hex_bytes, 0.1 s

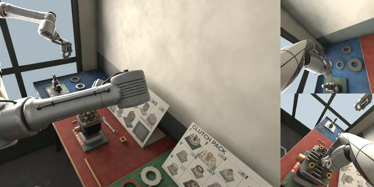R -200 706 793, 0 100 0, -60 0 80, 1, tips 16 38 134, 18 62 136, 7 49 68, -12 46 60. L -417 588 1164, 0 100 0, -40 0 -91, 0, tips 19 -44 122, 20 -57 124, 7 -47 74, -11 -45 65. Base. Camera 1757, 6 58 82, 99 -11 0

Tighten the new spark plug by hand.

8028097FE80580468BFBA7FE7F48037F180E7F8800800800800800800800800800800800800FFF800800800800800800800800800800800800800800800
